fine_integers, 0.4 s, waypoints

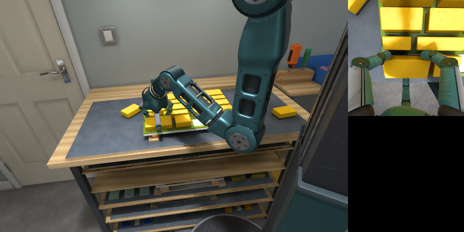R 415 -64 962, 17 -23 -96, -98 -14 -14, 77, tips 0 -47 153, 40 23 153, -41 24 153. Base. Camera 12 450 1404, 45 -70 -55, -86 -50 -5
41456,-6390,96185,22847,-20219,4292,7737,0,-4696,15271,4016,2318,15275,-4124,2381,15281,0,0,0

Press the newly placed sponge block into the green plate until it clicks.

41475,-6544,98731,22850,-20208,4286,8122,0,-4945,15231,4209,2388,15265,-4250,2438,15277,1,1,0
